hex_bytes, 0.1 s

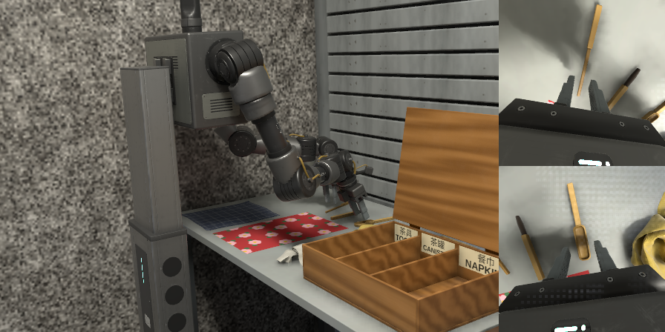R 352 594 1920, 36 92 16, 40 0 -92, 46. L 279 595 2123, 10 99 10, 72 0 -70, 28. Base. Camera 639, -1 21 98, 100 6 0

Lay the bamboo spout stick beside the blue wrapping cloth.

7F480185E80080080095E7FD80885A8037F480CBEA800800800
